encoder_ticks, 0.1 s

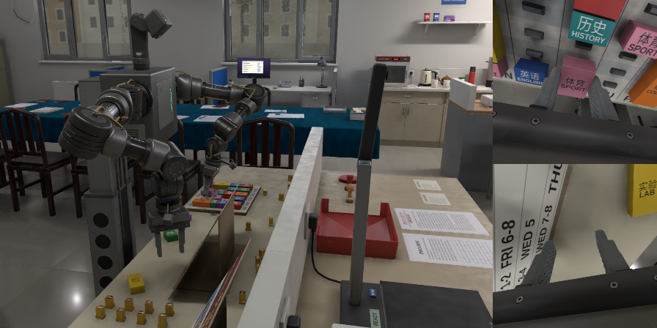R joints 84 89 -115 131 -66 -20 11, 254 -484 77, 0 0 -100, -89 -45 0, 54. L joints 84 12 -126 131 -60 -16 15, 256 149 41, -22 3 -97, -13 -99 0, 37. Torso joints 788. Base. Camera 573 -1646 678, -8 96 -28, 100 8 0
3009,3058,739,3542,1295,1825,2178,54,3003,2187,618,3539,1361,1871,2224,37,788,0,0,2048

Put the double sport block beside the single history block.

3009,3058,739,3542,1295,1825,2177,54,2992,2188,614,3528,1363,1863,2214,28,789,0,0,2048
